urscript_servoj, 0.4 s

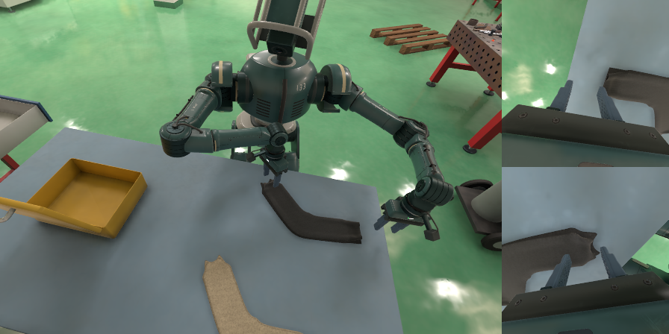R joints 92 24 -94 126 -95 85 -14, 313 -34 46, 6 3 -100, -89 -45 -7, 55. L joints 78 47 -67 77 83 -100 18, 540 308 72, -1 -8 -100, -18 -98 8, 47. Torso joints 292. Base. Camera 843 -186 735, -65 9 -76, 7 100 6
servoj([1.6004, 0.4224, -1.6466, 2.1984, -1.6554, 1.4856, -0.2526]) # right
rq_move(127) # right
servoj([1.3529, 0.8181, -1.1754, 1.3480, 1.4447, -1.7385, 0.3154]) # left
rq_move(147) # left
set_torso([0.292])
set_base([0.000, 0.000, 0.0000])

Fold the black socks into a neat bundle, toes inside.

servoj([1.5928, 0.4242, -1.6551, 2.2043, -1.6692, 1.4800, -0.2516]) # right
servoj([1.3515, 0.8217, -1.1746, 1.3541, 1.4430, -1.7355, 0.3191]) # left
